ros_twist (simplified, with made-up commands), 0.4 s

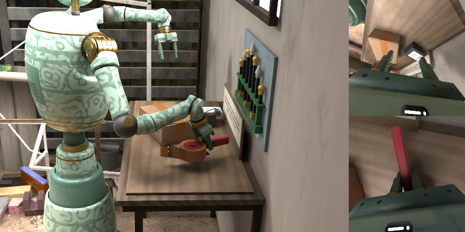R 410 -477 882, 40 -4 -92, -10 -99 0, 22. L 579 102 1113, -5 -41 -91, 99 -11 0, 70. Base. Camera -629 -1765 1693, 51 77 -38, 84 -55 2

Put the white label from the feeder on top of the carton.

right_twist: {linear: {x: -0.002, y: -0.007, z: -0.109}, angular: {x: 0.02, y: 0.02, z: -0.01}}
right_gripper: {position: 0.055}
left_twist: {linear: {x: 0.000, y: 0.000, z: 0.000}, angular: {x: 0.00, y: 0.00, z: 0.00}}
left_gripper: {position: 0.070}
cmd_vel: {linear: {x: 0.000, y: 0.000}, angular: {z: 0.000}}
